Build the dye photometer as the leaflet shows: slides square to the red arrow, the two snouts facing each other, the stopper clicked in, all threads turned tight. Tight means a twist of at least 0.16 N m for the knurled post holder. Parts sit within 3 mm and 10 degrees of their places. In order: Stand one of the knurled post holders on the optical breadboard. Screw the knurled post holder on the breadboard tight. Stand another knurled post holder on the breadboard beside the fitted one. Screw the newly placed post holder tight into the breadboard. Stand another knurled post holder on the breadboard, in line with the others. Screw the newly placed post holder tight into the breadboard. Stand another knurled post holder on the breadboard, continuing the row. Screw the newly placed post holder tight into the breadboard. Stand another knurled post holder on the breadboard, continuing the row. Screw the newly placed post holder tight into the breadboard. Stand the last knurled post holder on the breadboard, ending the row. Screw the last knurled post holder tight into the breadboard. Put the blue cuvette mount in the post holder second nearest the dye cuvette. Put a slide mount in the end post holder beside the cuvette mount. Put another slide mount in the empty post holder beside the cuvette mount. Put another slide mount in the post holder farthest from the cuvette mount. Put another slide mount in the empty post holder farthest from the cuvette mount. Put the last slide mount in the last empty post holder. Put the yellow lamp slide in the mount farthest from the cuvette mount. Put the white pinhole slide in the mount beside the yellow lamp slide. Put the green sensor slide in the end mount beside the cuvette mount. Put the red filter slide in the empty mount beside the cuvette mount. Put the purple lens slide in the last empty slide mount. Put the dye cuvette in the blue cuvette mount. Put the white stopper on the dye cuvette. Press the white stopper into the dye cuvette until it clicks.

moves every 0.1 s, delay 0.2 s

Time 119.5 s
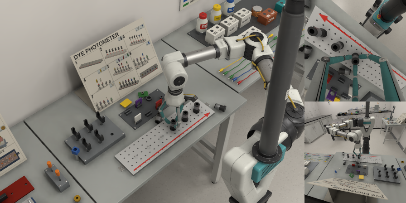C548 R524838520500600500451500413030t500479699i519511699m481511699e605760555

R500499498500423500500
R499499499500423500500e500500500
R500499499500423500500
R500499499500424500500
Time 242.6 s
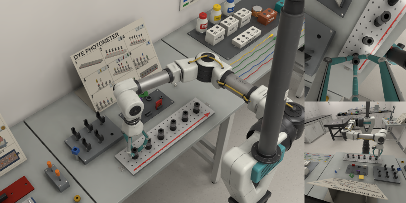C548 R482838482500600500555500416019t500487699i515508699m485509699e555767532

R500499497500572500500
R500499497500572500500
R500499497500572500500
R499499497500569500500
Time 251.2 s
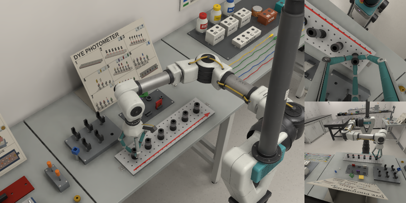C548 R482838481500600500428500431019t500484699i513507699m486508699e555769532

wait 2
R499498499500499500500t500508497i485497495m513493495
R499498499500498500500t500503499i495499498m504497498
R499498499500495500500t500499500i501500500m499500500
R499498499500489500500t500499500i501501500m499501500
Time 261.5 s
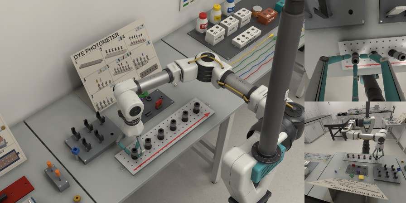C548 R482838481500600500599500514034t500476700i520511700m480512700e555767532

Rt500506500i495497500m504497500
Rt500506500m504497500
R500499499500501500500t500506500i495497500m505497500
R500499499500502500500t500506500i495497500m505497500
R500499499500503500500t500502499i498499499m502499499
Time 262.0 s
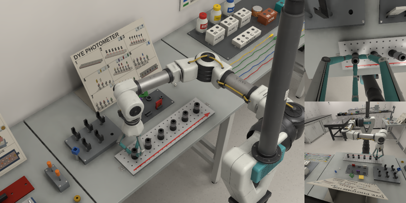C548 R482838481500600500599500514023t500483700i516509700m484509700e555767532

R500499499500507500500t500511495i487492494m513492494
R500500499500522500500t500520492i475486489m524486489
R500499499501540500500t500525490i469482485m531482485
R501499499501555500500i469483485
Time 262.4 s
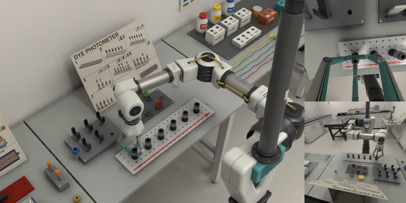C548 R482838481500600500600500509020t500485699i514508699m486508699e555767532

R501498499501562500500
R501498499500564500500m529484486
R501498499500564500500
R501498499500565500500
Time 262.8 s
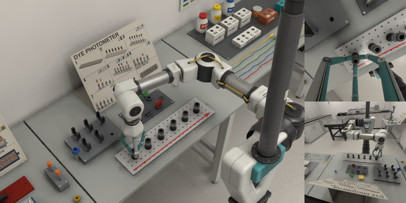C548 R482838481500600500589500455018t500486699i514508699m487507699e555767532

R501498498500565500500
R501498498500565500500
R501498498500562500500
R501498498500545499500i467485485
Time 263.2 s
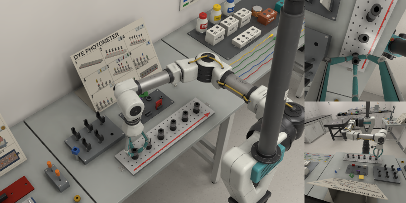C548 R482838482500600500538500408018t500486699i515507699m487508699e556768532

R501498498500526499500i466487485m525480487
Ri464489485m523479487
R502498497i463491485m522477487
hold
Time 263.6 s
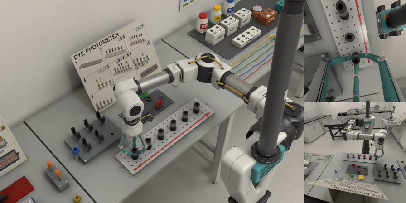C548 R482838482500600500493500400018t500486699i517504699m491511698e556768532

Ri463491484m522475487
R500498497500502500500i465492485m524474486
R500498498500511500500
R500498498500519500500i465494485m524474486
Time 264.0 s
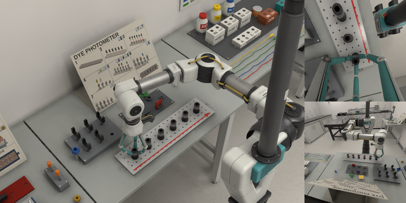C548 R482838482500600500491500400018t500486699i515504699m488511699e556768532

R500498498500519500500
Rt501523491i464496485m523472485
Rt501523491i464497485m522470485
Rt501523491i463499485m521469485
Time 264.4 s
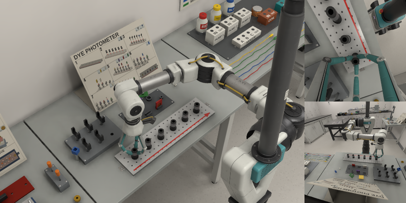C548 R482838482500600499475499403017t500486698i514503699m489512699e556769532

hold
R499498498t501523491i463500485m521468485
Rt501517494i474494490m520480490
Rt500506498i490500497m506491497
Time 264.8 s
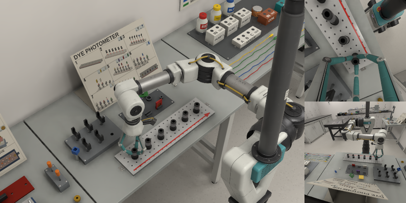C548 R482838482500600499472499404017t500486698i514503698m489512699e556769532

Rt500499500i500501500m499500500
Rt500499500i501502500m498500500
Rt500499500i501502500m498501500
Rt500499500i501502500m498501500
Rt500495500i504504500m495502500
Rt500489500i507508500m491502500
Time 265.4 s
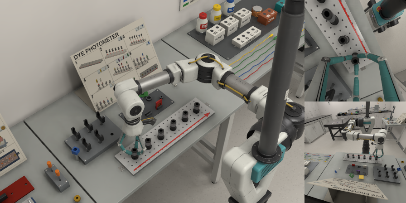C548 R482838481500600499472499404024t500482699i517504699m486513699e555769532

Rt500491500i506507500m492501500
R500499499t500496500i503505500m495500500
hold
hold
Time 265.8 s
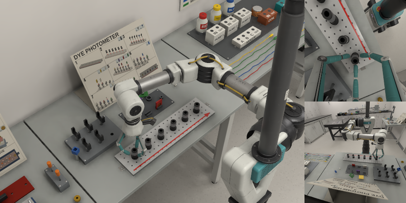C548 R482838481500600499472499404042t500473699i524513699m477514699e555769532

R500497499m499499500
R500487499i500501500
R500475499
R500462498
R500454498
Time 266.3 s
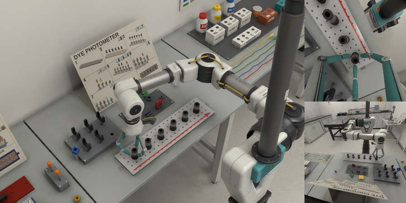C548 R482835482500600499472499404042t500473699i524513699m476513699e555767532

R500449498
R500449499
R500462498
R500478499
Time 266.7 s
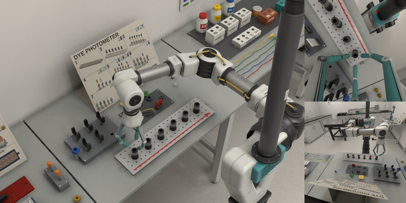C548 R482821481500600499472499404042t500473699i524514699m476513699e555759532

R500491498
hold
hold
hold
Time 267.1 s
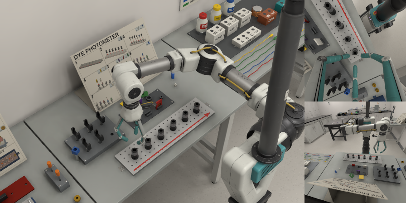C548 R482815481500600499472499404042t500473699i524514699m476513699e555756531

B500501500
B503508500
B507521500
B512536500
B516548500
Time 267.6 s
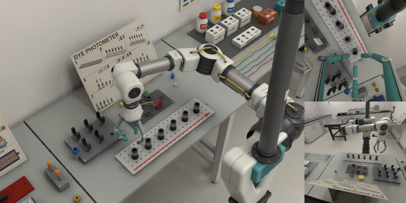C548 R481815481500600499472499404042t500473699i524514699m476513699e551756530

B519555500
B519555500
B517549501
B514539501
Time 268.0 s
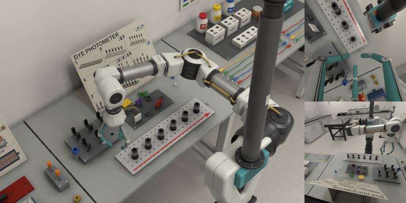C548 R460815472500600499472500404042t500473699i524514699m476513699e528756520

R506498503500500501500 B510526500
R506498504 B505512500
hold
hold
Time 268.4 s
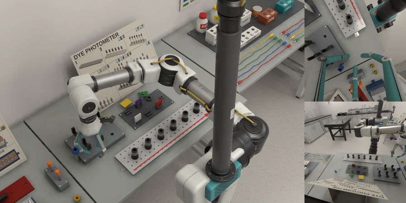C548 R444816466501600500472500404042t500473699i524514699m476513699e518756517

hold
hold
hold
hold
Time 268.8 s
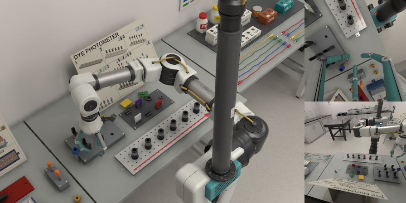C548 R446815467500600499472499404042t500473699i524514699m476513699e519756517

hold
hold
hold
R495501501500481500500i499500500m501500500
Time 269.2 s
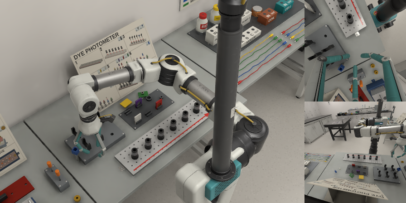C548 R445815466500600500472500404042t500473699i524514699m476513699e518756516

R489502503500463500500t500503499i495497499m505497499
R485504505500447500500t500501500i499499500m501500500
R483504506500441500500t500505499i494496498m507496498
R483504506500439501500t500499501i502501501m498501501
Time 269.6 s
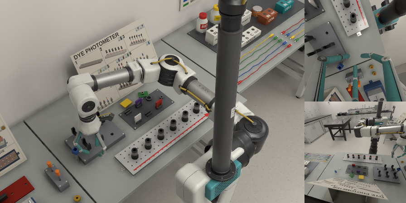C548 R444816467500600500494500400037t500474698i521512699m479512699e517757515

R483504506500439501500
R483504506500438501500
R482504506500438501500
R482504506500438500500
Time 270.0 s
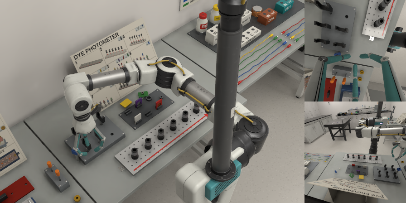C548 R438817470500600499556500417038t500474699i522513699m478513699e515757513

R482504506500438501500
R483504506500438501500
R483504506500438501500
R483504506500438501500
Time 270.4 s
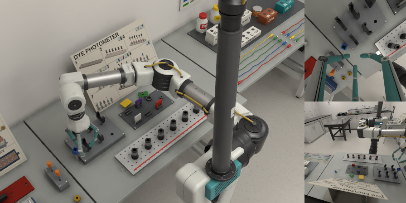C548 R432819472500600499596499470039t500474699i523513699m478513700e512758510

R482504506500438501500
R483504506500438501500
R483504506500438501500
R483504506500438501500
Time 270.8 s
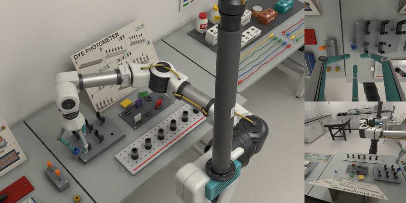C548 R427820474500600499593500537039t500474699i523513699m478513700e509758507

R483504506500442501500
R488502504501457501500
hold
hold
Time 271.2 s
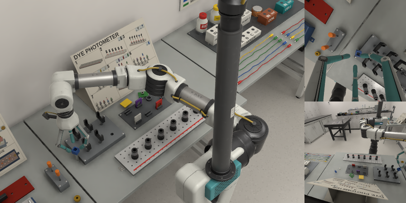C548 R422822477500600499552501586039t500474699i523513699m478513700e506758504

R499499499500497500500
hold
hold
hold
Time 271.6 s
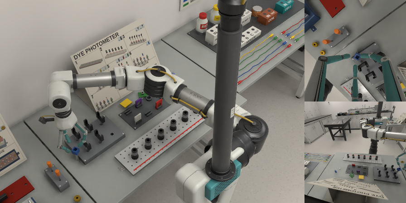C548 R420822477500600500539500592039t500474699i523513699m478513700e506758503

R501509499
R500518499
R500524499500501500500
R500524499
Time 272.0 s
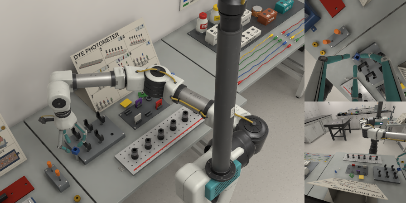C548 R420823477500600500539500592039t500474699i523513699m478513700e506759503

R501521499
R501518499
R500512499
hold
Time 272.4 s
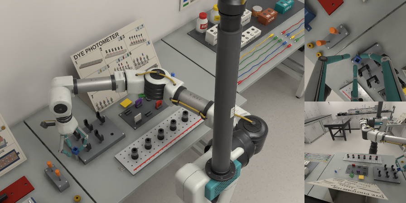C548 R420831477500600499540500592039t500474699i523513699m478513700e506763504

hold
hold
hold
Ri495497501m505497501
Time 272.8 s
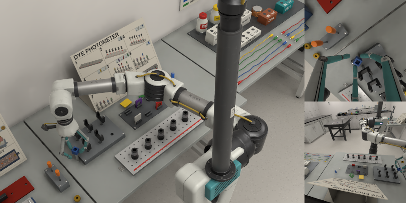C548 R420833477500600499540501592039t500474699i523513699m478513700e506764504

Ri493496499m507496499
Ri492496499m508496499
Ri492495498m508495498
Ri492496498m509496498
Ri492497498
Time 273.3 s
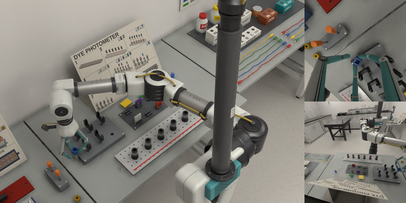C548 R420833477500600499540501592031t500474699i517509699m483509699e506764504

Ri492500498m508499498
hold
hold
R501482499i492499498
